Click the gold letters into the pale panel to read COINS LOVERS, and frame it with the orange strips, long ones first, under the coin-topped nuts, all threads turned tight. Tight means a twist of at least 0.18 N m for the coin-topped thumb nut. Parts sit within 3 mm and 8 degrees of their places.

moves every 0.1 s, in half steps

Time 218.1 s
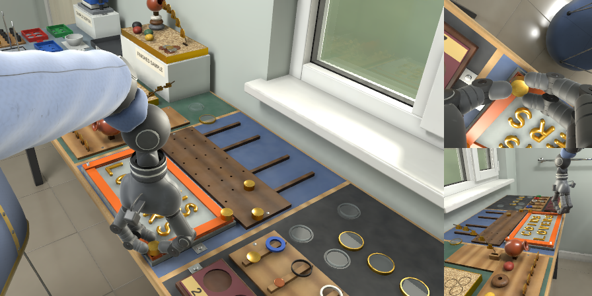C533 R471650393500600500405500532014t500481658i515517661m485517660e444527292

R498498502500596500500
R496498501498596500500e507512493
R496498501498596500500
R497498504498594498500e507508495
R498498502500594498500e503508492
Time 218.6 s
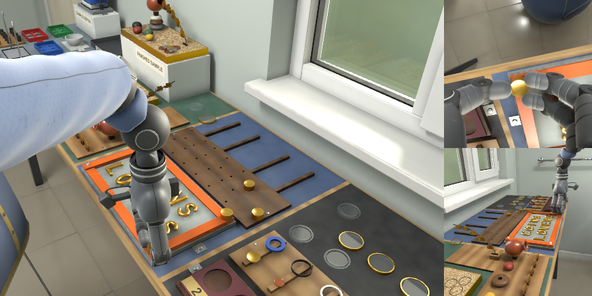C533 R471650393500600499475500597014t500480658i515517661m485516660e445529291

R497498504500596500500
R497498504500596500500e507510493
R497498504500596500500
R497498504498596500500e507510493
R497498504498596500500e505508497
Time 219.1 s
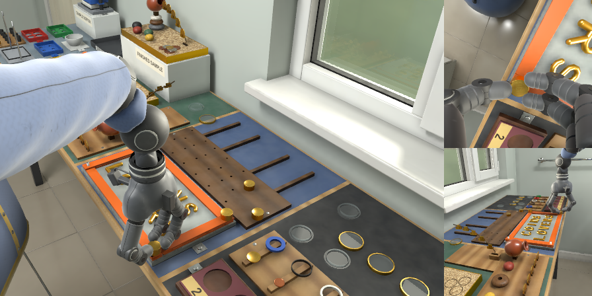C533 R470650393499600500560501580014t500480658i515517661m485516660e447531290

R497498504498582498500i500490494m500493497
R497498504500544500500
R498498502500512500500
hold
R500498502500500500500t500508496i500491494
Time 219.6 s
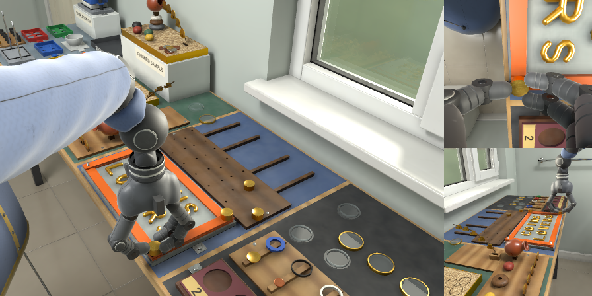C533 R470650393500600499585501552014t500481658i515517661m485517660e447532290

Rt500505498i500495497m500496498
R498498502500498500500t500501500i500499500m500499500
R498498502500496500500t500499500i500501500m500501500
R500498502500494500500t500497500i500503500m500503500
R500498502500480500500t500496500i500504500m500504500e498498500
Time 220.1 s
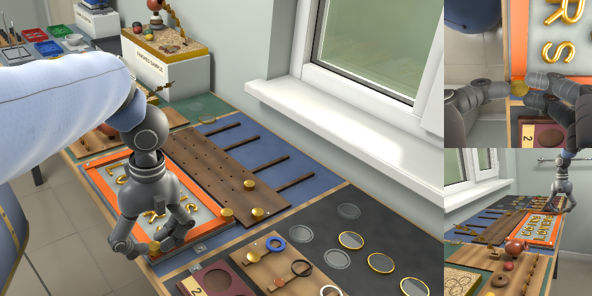C533 R470650393499600500584501554017t500479658i515518661m485518660e448532290

R498498502500446500500i500504500
R498498502500416500500e496494499
R500498502500406500500m500502500
R500498502500406500500e494496499
R500498502500404500500
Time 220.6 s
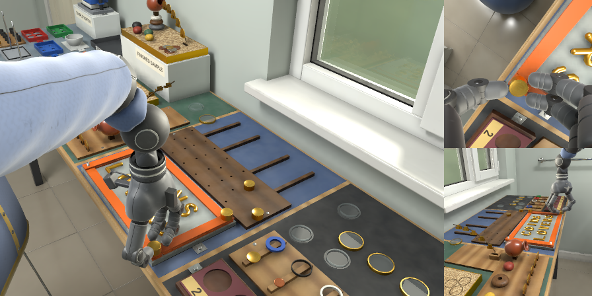C533 R471651393499600499528501596024t500476658i515522661m485522660e446530291

R498498502500404500500i500500499e494494499
R498498502500404500500
R500498502500404500500e494494499
R500498502500404500500
R499496504500404500500e494494501
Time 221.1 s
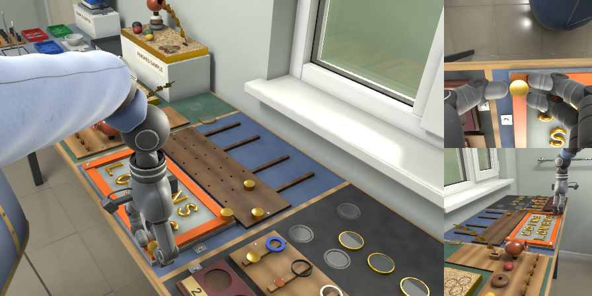C533 R471651393500600499442500581024t500475658i515522660m485522660e445528292

R499498504500406500500
R497498504500406500500e496496497
R498498502500404500500e494494499
R498496502500404500500
R497498504500404500500e494496501
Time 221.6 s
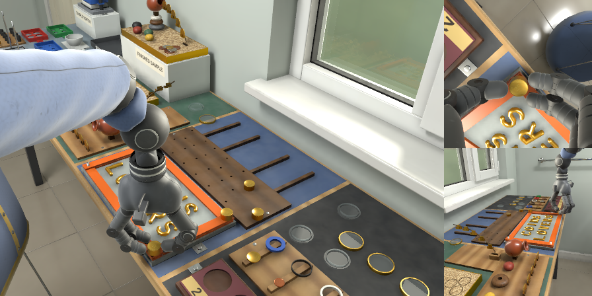C533 R471650393500600499400500505024t500475658i515522660m485522660e443526293

R497498504500404502500
R498498502500406500500e494494501
R498498502502406500500
R498496502500404500500e494494499
R498498502500404500500
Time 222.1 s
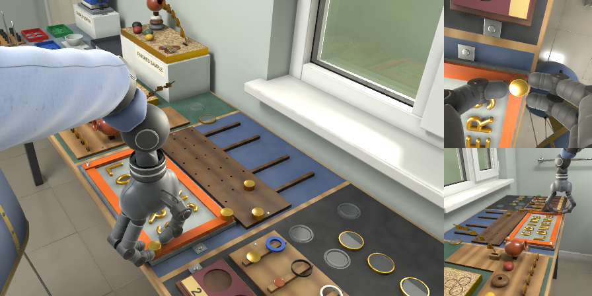C533 R471651394500600500434500425024t500475658i515522660m485522660e442524294

R495498503500404500500e493492503
R496498501500404500500
R498496502500404500500e492494501
R498498502500404500500
R498498502500406500500e494494501
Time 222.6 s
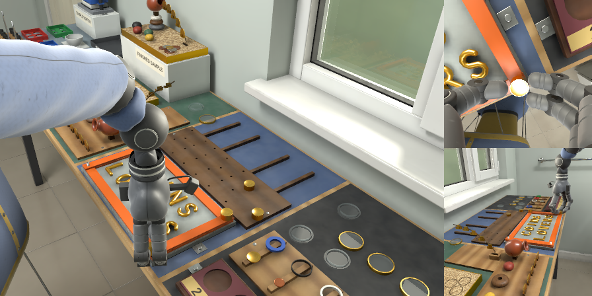C533 R470651394500600499518499402024t500475658i515522660m485522660e440522295

R498498502500406500500
R498496502500404500500e494494499
R498498500500404502500e492494499
R498498500500406502500
R498498502500430500500e496498497
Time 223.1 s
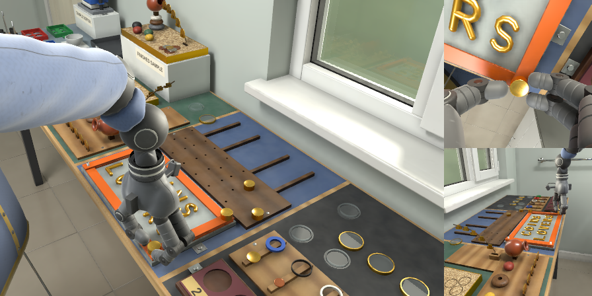C533 R470651393500600499588500452024t500475658i515522660m485522660e438520296

R498498502500468500500
R498496502500492500500
hold
Rt500501500i500499500m500499500
R498498502500502500500t500505500i500495500m500495500
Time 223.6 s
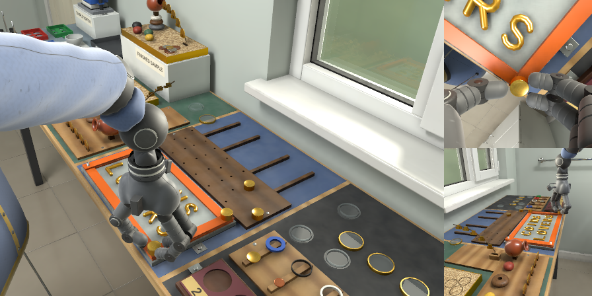C533 R470650393500600499594500465024t500476658i515522660m485522660e438520297

R498498502500504500500
R498498502500506500500t500504500i500495500m500495500
R500498502500506500500t500498500i500499500m500499500
R500498502500528500500t500502498i500497498m500497498
R498500502500564500500t500507496i500495497m500494496e505506495
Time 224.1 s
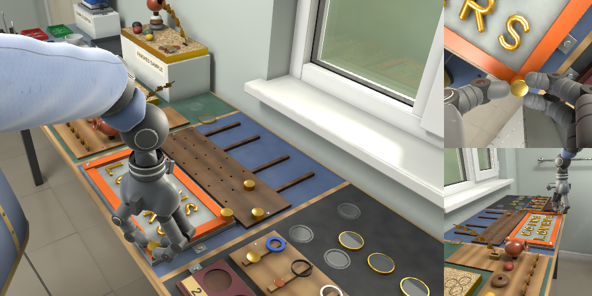C533 R470650393499600500592500460017t500478658i515518660m485518661e438520296

R497500504500588498500t500510495i500493496m500492496
R497498504498596498500e507510493
R498498502500596500500i500492497m500491497
R498498502500596500500t500508497m500491496e507510493
R498500502500596500500
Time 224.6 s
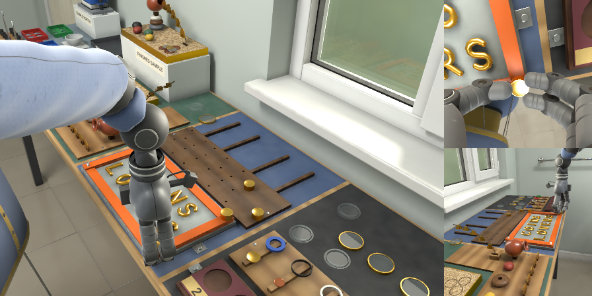C533 R470650394500600500524500403013t500481657i515517660m485517660e440522295

R498500502498596500500i500492496e509510495
R498500502498596500500
R498500502498596500500e507510493
R498500502500594500500
R496500501500594500500e507510493
